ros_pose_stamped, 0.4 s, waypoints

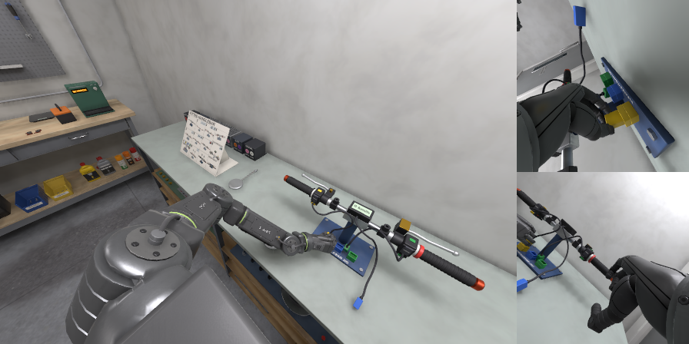R 389 -213 159, 62 17 -77, 74 19 64, 31, tips 12 9 91, 13 69 91, 5 36 62, -8 34 55, -18 32 50. L 565 100 59, 94 4 -33, -6 100 -4, 11, tips 11 -22 105, 21 -50 106, 5 -43 107, -9 -36 47, -18 -35 43. Base. Head 43 40. Camera 111 56 692, 56 53 -64, 69 -73 0
right_pose: {position: {x: 0.3890, y: -0.2128, z: 0.1591}, orientation: {x: 0.575, y: 0.744, z: 0.271, w: 0.206}}
right_gripper: {position: 0.0315}
right_thumb: {thumb_x: 0.0124, thumb_y: 0.0088, thumb_z: 0.0913}
right_index: {index_x: 0.0127, index_y: 0.0694, index_z: 0.0913}
right_middle: {middle_x: 0.0051, middle_y: 0.0364, middle_z: 0.0619}
right_ring: {ring_x: -0.0084, ring_y: 0.0339, ring_z: 0.0554}
right_little: {little_x: -0.0181, little_y: 0.0324, little_z: 0.0499}
left_pose: {position: {x: 0.5646, y: 0.0999, z: 0.0594}, orientation: {x: -0.035, y: 0.813, z: -0.001, w: 0.581}}
left_gripper: {position: 0.0115}
left_thumb: {thumb_x: 0.0108, thumb_y: -0.0223, thumb_z: 0.1053}
left_index: {index_x: 0.0214, index_y: -0.0495, index_z: 0.1057}
left_middle: {middle_x: 0.0048, middle_y: -0.0433, middle_z: 0.1075}
left_ring: {ring_x: -0.0089, ring_y: -0.0359, ring_z: 0.0468}
left_little: {little_x: -0.0183, little_y: -0.0349, little_z: 0.0428}
base: {forward: 0.0000, left: 0.0000, turn_left: 0.000}
head: {pan: 0.758, tilt: 0.695}

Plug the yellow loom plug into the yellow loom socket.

right_pose: {position: {x: 0.3899, y: -0.2123, z: 0.1592}, orientation: {x: 0.575, y: 0.744, z: 0.271, w: 0.206}}
right_gripper: {position: 0.0314}
right_thumb: {thumb_x: 0.0125, thumb_y: 0.0088, thumb_z: 0.0913}
right_index: {index_x: 0.0127, index_y: 0.0696, index_z: 0.0914}
right_little: {little_x: -0.0177, little_y: 0.0325, little_z: 0.0494}
left_pose: {position: {x: 0.5623, y: 0.1015, z: 0.0467}, orientation: {x: -0.035, y: 0.818, z: 0.001, w: 0.574}}
left_gripper: {position: 0.0000}
left_thumb: {thumb_x: 0.0165, thumb_y: -0.0577, thumb_z: 0.0903}
left_index: {index_x: 0.0172, index_y: -0.0347, index_z: 0.0995}
left_middle: {middle_x: 0.0030, middle_y: -0.0238, middle_z: 0.0954}
left_ring: {ring_x: -0.0091, ring_y: -0.0361, ring_z: 0.0465}
left_little: {little_x: -0.0180, little_y: -0.0349, little_z: 0.0429}
base: {forward: -0.0001, left: 0.0001, turn_left: 0.000}
